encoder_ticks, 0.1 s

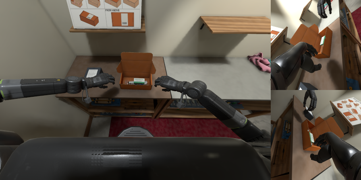R joints 8 54 -27 124 56 -41 -24, 399 -168 891, 37 13 -92, 46 83 31, 40, tips 15 19 124, 21 75 125, 4 74 125, -13 75 122, -27 77 109. L joints 90 65 -125 118 -2 -8 61, 422 180 890, 36 -16 -92, -42 85 -31, 40, tips 15 -19 124, 21 -74 125, 4 -75 125, -13 -75 122, -27 -77 109. Torso joints 334. Base. Head 0 58. Camera 66 0 1411, 52 0 -86, 0 -100 0
2141,2658,1744,3457,2690,1585,1776,40,15,19,124,21,75,125,4,74,125,-13,75,122,-27,77,109,3077,2788,621,3387,2030,1962,2737,40,15,-19,124,21,-74,125,4,-75,125,-13,-75,122,-27,-77,109,334,0,0,2048,2048,2709

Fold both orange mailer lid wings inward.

2187,2659,1719,3437,2734,1582,1722,39,15,20,124,21,75,125,4,74,125,-13,75,122,-27,77,109,3112,2762,598,3365,2035,1994,2722,40,15,-19,125,21,-74,125,4,-74,125,-13,-75,122,-27,-77,109,334,0,0,2048,2048,2708
